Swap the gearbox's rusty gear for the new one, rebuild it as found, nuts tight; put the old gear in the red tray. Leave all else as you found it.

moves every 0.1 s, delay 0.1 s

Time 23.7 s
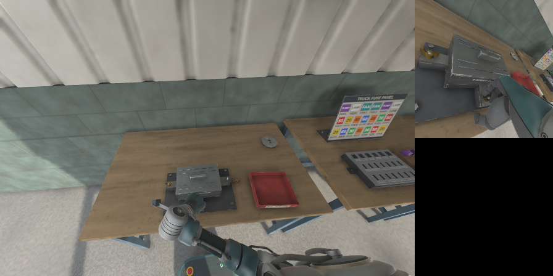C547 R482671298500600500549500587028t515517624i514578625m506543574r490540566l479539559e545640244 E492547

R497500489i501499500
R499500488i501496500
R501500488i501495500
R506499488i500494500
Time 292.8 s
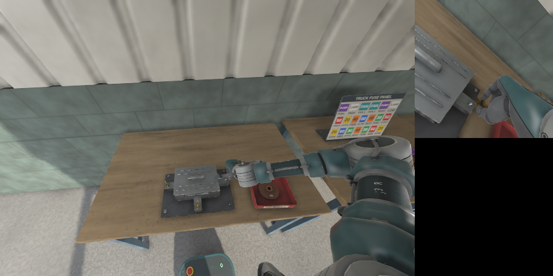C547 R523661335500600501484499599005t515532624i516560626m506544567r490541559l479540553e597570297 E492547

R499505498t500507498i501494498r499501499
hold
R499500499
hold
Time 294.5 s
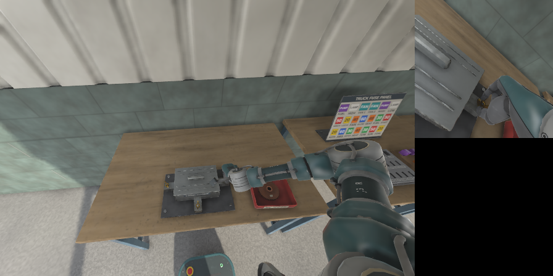C547 R523672335500600500485500599005t515532624i516560626m507544566r490542558l478541553e594576298 E492547

Rt502507498i501493498
Rt502507499i501494499
Rt501505499i500496499
R500499499t500502500i500498500
R500499499t499499500i500500499
Rt499498500i500501500
R500499499t500498499i500502499
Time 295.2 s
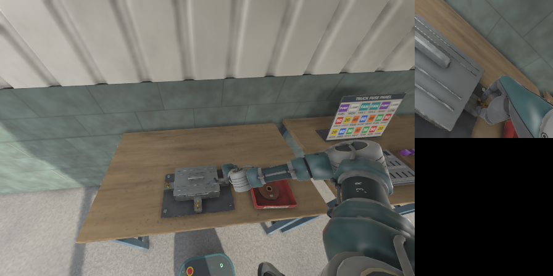C547 R523672335500600501485500599007t515531624i516561626m507544566r490542558l478541553e595576298 E492547

R499497499t500497500i500502500
R499496498t500494500i500507500m500500501r500500501l500500501e500495502
R501497496t500489501i500512500m500499503r500498503l500499503
R504498494t500489500i499512499m500498504r501497504l500499504
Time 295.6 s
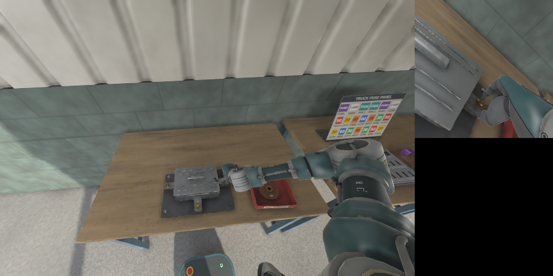C547 R523670335500600501485499599016t515525624i516568626m507544567r490541560l478540554e595575298 E492547

R508498492i499508500m500500506l501499504
R510499491m500501505r500500502l501499503
R510499488i500501500m500501504r500500502l501499502
R509499485
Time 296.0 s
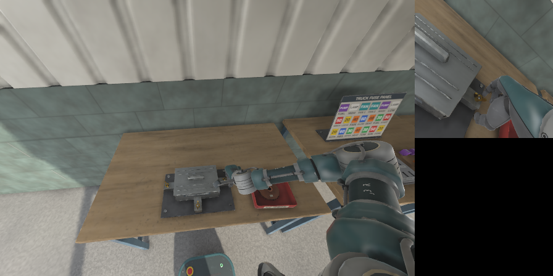C547 R527670331500600501485499599027t515518624i515576626m507544573r490539563l479539558e599574294 E492547

R506500483r500500502l500500501
R501500482
R495500483i500496500r500501501
R489500486i500495500r500501501
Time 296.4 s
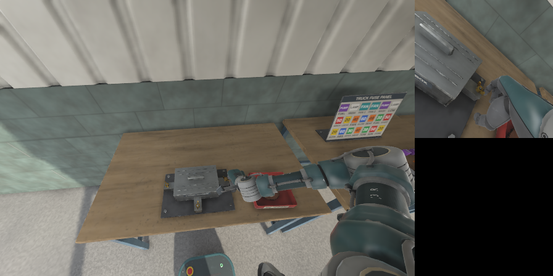C547 R528670325500600501485499599029t515517624i514580625m507543574r490539565l479539559e601575291 E492547

R484500491i501494500e490504509
R482500497i501494500
R483499504
R485499508i501498500
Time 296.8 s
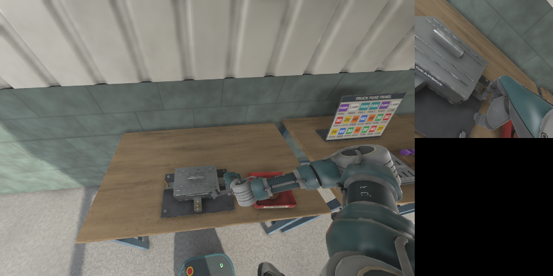C547 R522670323500600500485500599026t515517624i515573625m507543574r490540566l479539559e596577296 E492547

R489499513
R494500515i501503500
R502500515
R507500513i500506500
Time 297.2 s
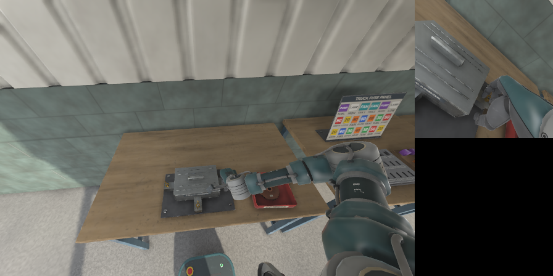C547 R520670329500600500485500599025t515517624i516571625m507543574r490540566l479539559e594577298 E492547

R513500509i500507500
R516500504i499508500e509492494
R517500498e511494491
R516500492e512496489
